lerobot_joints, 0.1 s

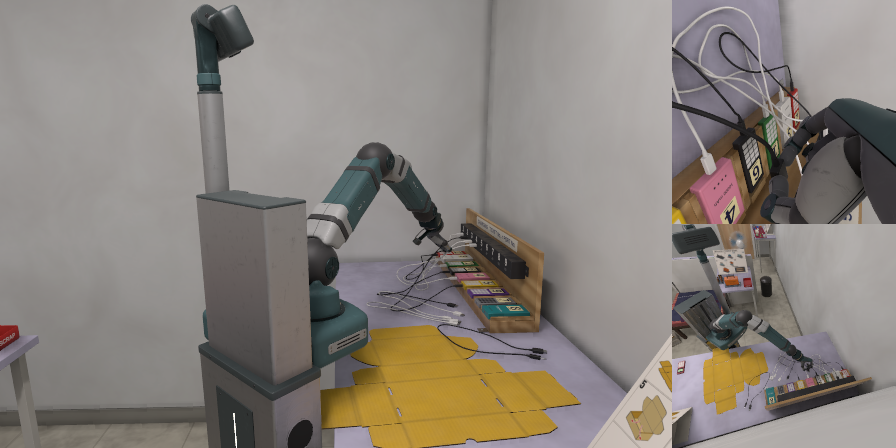R joints -11 47 79 3 -57, 797 122 150, 51 -42 -75, 60 80 -3, 5, tips 17 33 107, 20 60 108, 7 45 63. Torso joints 590. Base. Camera -574 -739 580, 68 71 -20, 72 -70 -3
{"j1.pos": -10.9, "j2.pos": 46.9, "j3.pos": 78.9, "j4.pos": 2.7, "j5.pos": -57.1, "grip.pos": 5, "thumb_x.pos": 17.0, "thumb_y.pos": 32.5, "thumb_z.pos": 106.9, "index_x.pos": 19.8, "index_y.pos": 59.6, "index_z.pos": 108.1, "middle_x.pos": 6.7, "middle_y.pos": 44.7, "middle_z.pos": 62.7, "t1.pos": 589.6, "forward.pos": 0.0, "left.pos": 0.0, "turn_left.pos": 0.0}

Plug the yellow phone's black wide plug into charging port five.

{"j1.pos": -9.7, "j2.pos": 48.8, "j3.pos": 69.1, "j4.pos": 10.7, "j5.pos": -57.6, "grip.pos": 0, "thumb_x.pos": 19.4, "thumb_y.pos": 52.3, "thumb_z.pos": 95.1, "index_x.pos": 22.0, "index_y.pos": 41.6, "index_z.pos": 96.1, "middle_x.pos": 6.7, "middle_y.pos": 44.4, "middle_z.pos": 63.3, "t1.pos": 589.6, "forward.pos": 0.0, "left.pos": 0.0, "turn_left.pos": 0.0}
